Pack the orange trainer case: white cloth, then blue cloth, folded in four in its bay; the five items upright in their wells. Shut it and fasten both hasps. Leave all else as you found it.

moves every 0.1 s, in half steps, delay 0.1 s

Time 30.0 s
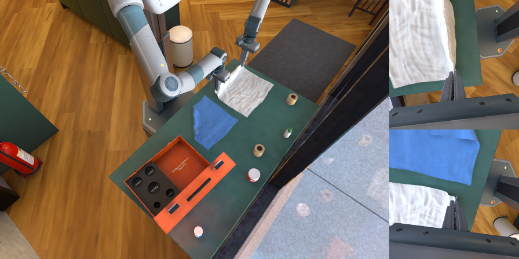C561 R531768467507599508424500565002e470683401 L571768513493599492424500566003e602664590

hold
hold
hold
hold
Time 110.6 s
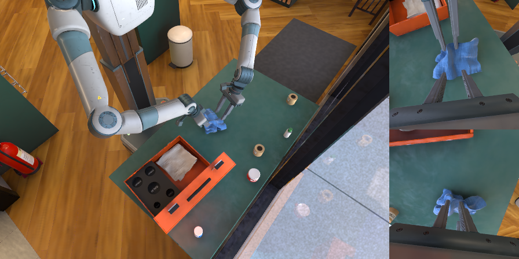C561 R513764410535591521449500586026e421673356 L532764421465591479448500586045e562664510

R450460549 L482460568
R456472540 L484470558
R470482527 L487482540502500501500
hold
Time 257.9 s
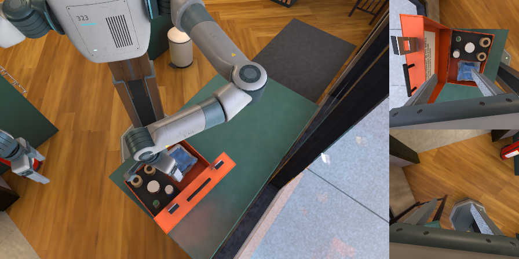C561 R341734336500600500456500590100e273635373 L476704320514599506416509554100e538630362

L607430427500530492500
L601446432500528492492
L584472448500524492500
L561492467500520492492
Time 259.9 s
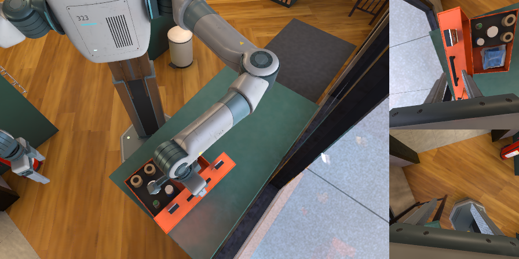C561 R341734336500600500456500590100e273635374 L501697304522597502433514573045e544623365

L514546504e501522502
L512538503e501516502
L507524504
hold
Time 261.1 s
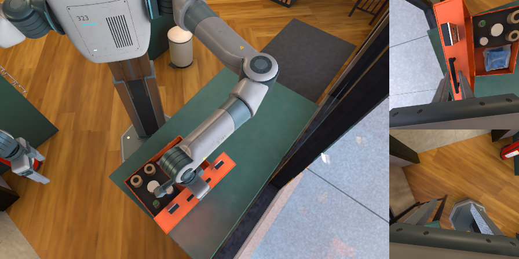C561 R341734336500600500456500590100e273635374 L503706304522598502434514574024e545628366

L501498502
L501498502500500500493
hold
L501498502500500500496
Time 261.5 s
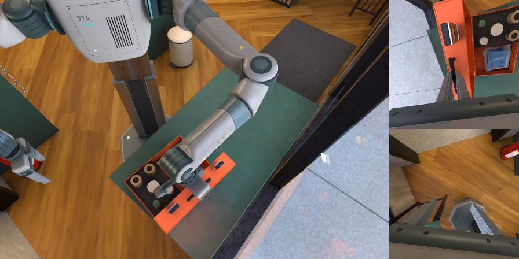C561 R341734336500600500456500590100e273635374 L503706304522598502433514573012e545628366

hold
L501498502500502500496
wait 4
L493494511
L481490524
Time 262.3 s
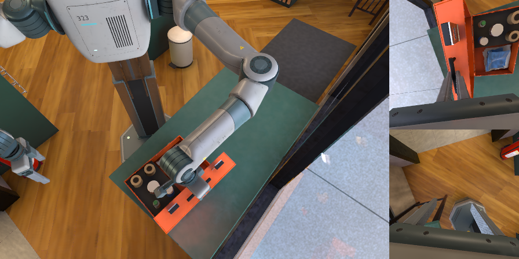C561 R341734336500600500456500590100e273635374 L503706304522598502433514573012e545628366

L460484547497504497500
L438478570497504495500
L420482590495504495500
L408488602497504495500e478494484
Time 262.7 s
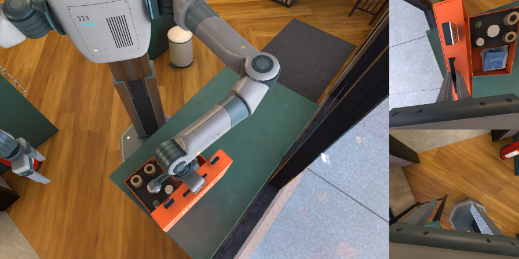C561 R342734335500600500456500590100e273635374 L499704309523597499433516573012e546627367

L403500606497504495500e467502477
L402512608498504493500
L402524608498504493500
L405536605498504493500
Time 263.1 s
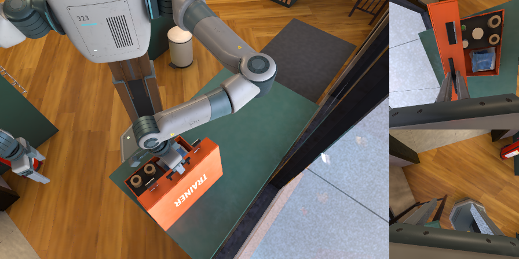C561 R341735336500600500456500590100e272636374 L484703325526596496434521572012e542627364

L406548603497504495500
L409560600495504495500e418524457
L414572595495504495500e408532459
L420580590495504495500e405540462
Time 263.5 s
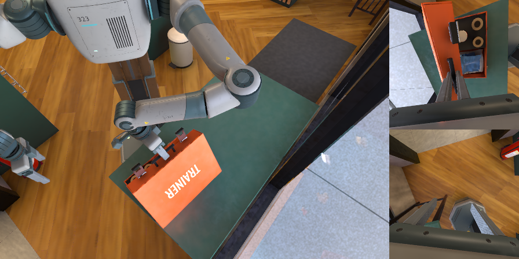C561 R341734336500600500456500590100e273635374 L467711342530595492436526572012e528633356

L425592585498504493504
L432600577498504493500
L438610570498504493500
L446614562495504495500
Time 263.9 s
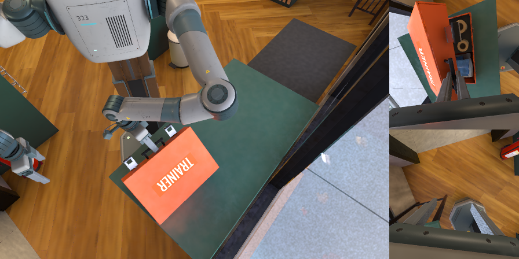C561 R341735336500600500456500590100e273635373 L456724354533594489437530572013e516642353

L455610552495504495500
L466600541497504495500
L475586531499504496500
L481572524499504498500
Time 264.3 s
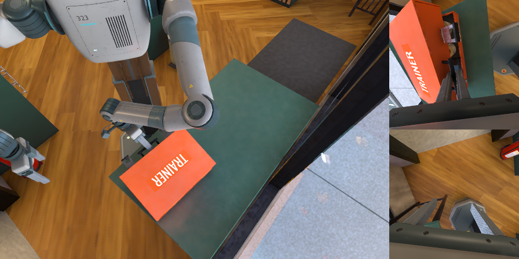C561 R341734336500600500456500590100e273635373 L448744363536592486439535571013e502660354

L487556517499504498500
L492544514
L493536511
L495534509501502498500e482516505
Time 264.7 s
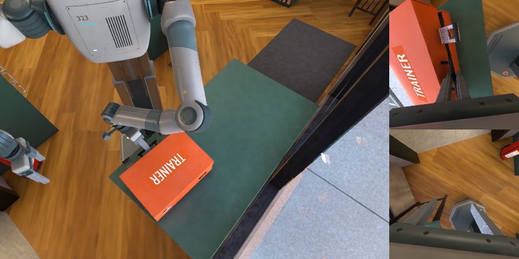C561 R341734335500600500456500590100e273635373 L446752365537592484440536571013e499665356

L495530509
L498526508
L498518506
L499508504502504499500
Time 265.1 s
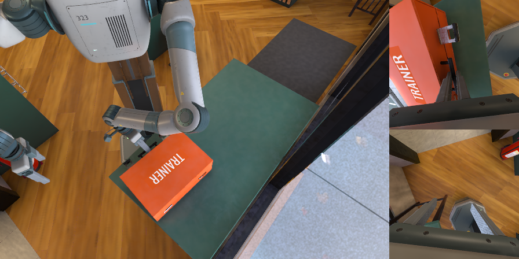C561 R341734335500600500456500590100e273635373 L445758366537591483440537571013e497668357

hold
hold
hold
L501504504502502501514
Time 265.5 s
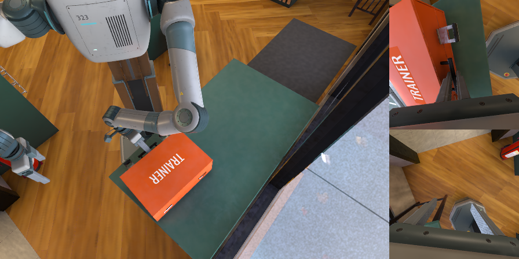C561 R341734336500600500456500590100e273635373 L445759366537591483440537571013e497669357

hold
hold
hold
L499492504
L495484505
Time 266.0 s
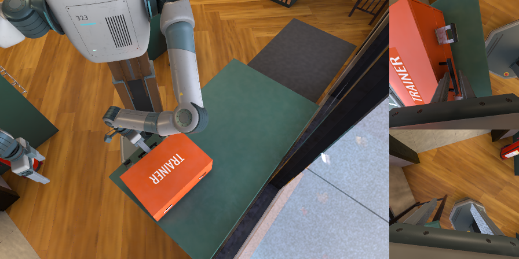C561 R341735336500600500456500590100e273635373 L445759366537591484441537572027e497669357

L487468509503500503500
L480452511507500506500
L469446508508498508493
L454450496510498509500
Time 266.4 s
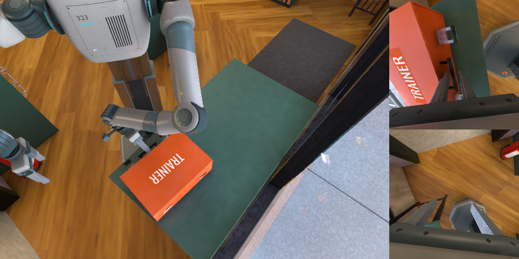C561 R341734336500600500456500590100e273635373 L443756367536592485440535572027e496667356

L436468476511496511493
L419490455513496512500
L412506443513496512496e450496493
L413514439513498512500e448498494
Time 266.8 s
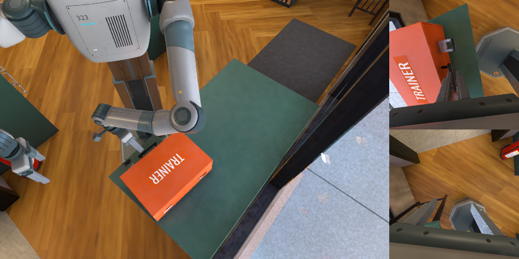C561 R341734336500600500456500590100e273635373 L434750364531595491437527573012e493665355

L427512449510498511497e454498496
L448508463506498510500
L468504479
L484502490501500504500
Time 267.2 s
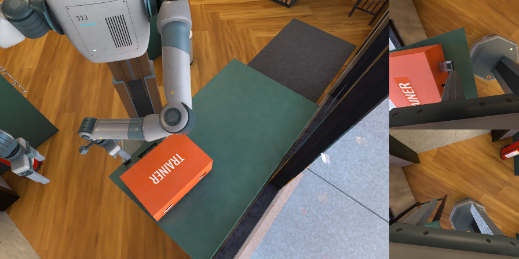C561 R341735335500600500456500590100e273635373 L421752355526597498435519574000e486664354

hold
hold
hold
hold
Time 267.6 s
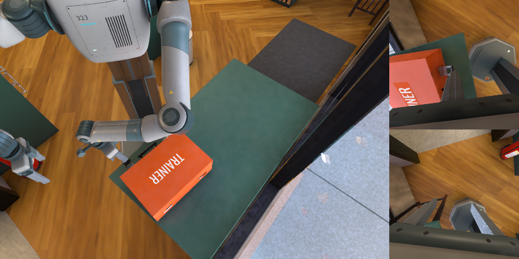C561 R341734335500600500456500590100e273635373 L419752353524597499435517574000e485665354

L503508503
L503520503
L504538501
L502552501
L502560501
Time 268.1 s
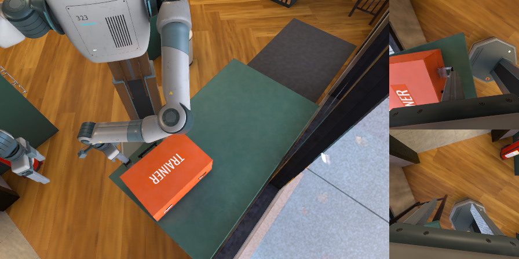C561 R341734336500600500456500590100e273635373 L419756353524597499435517574000e485666354

L504564499
L507562498
L507556498
L510548494
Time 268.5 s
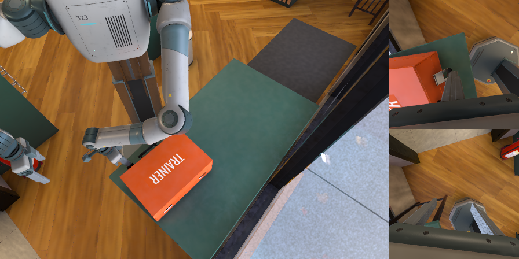C561 R341735335500600500456500590100e273635373 L420767352525597499434518573000e483673358

L512540493
L516528486
L519522482
L519516482
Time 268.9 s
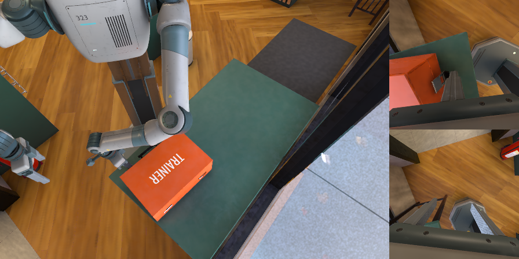C561 R341734336500600500456500590100e273635373 L422773351524597499435517574000e484675359

L519514482
L519510484e505496497
L516508486
hold
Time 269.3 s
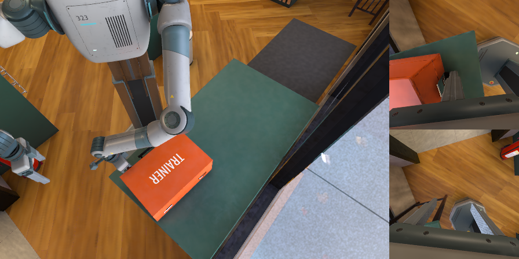C561 R341735335500600500456500590100e273635373 L424775348524597499435517574000e485676359

L508504494
hold
hold
L507502496
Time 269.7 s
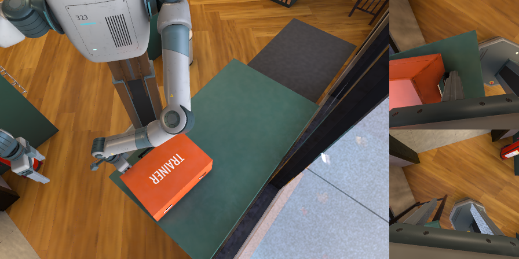C561 R341734336500600500456500590100e273635373 L424775348524597499434517574000e485675359

hold
L504498501
L495494509
L485486525
L472476542
